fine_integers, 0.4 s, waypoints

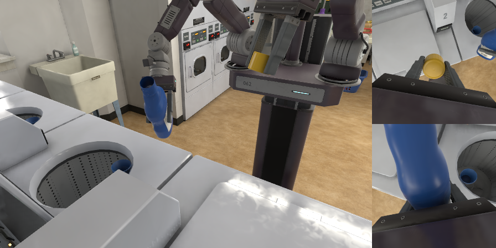R 545 -271 137, 50 31 -81, 49 -87 -3, 60. L 561 54 366, 29 -17 -94, -52 -85 -1, 49. Camera 1043 200 512, -70 -51 -51, -56 82 -4
54520,-27090,13668,-27340,-6994,-8789,5974,56078,5380,36632,29006,-8204,5083,4858

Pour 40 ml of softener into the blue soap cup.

53080,-31480,11256,-30188,-3504,-5100,5005,56022,5422,36663,28991,-8200,5091,3871
